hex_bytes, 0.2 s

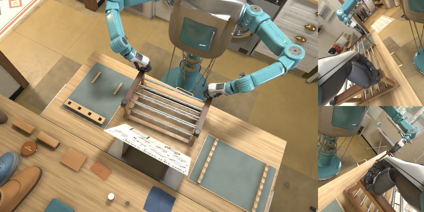R -35 1071 734, 1 100 1, 98 -1 -19, 19, tips 9 30 123, 25 63 125, 7 64 125. L 333 1069 574, -1 100 0, 97 0 -25, 20, tips 21 -29 124, 23 -66 125, 6 -61 124. Base. Camera 1271, 5 90 43, 100 -5 0

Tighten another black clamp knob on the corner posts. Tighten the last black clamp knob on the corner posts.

7FB7FC8048007F09C6F818118097F68008008008008008007FF8038098068029C5F5C8008008008008008007FC7F680F800800800
